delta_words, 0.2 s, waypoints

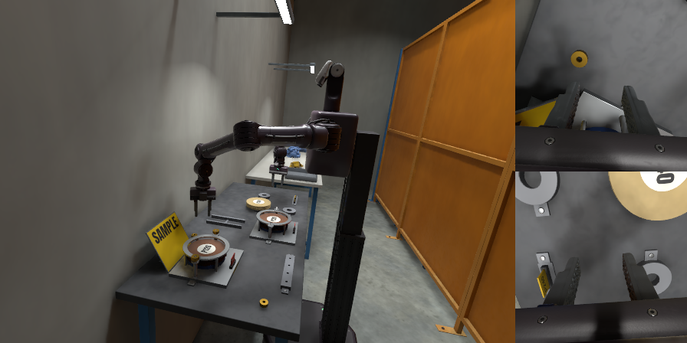R 158 488 1560, 0 100 0, -98 0 20, 46. L -214 500 1087, 1 100 0, 97 0 22, 46. Base. Camera 624, 2 25 97, 100 -7 0

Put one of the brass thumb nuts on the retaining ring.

R down 1 tipaway 0 L left 30 down 18 near 3 tipaway 0 B500500500
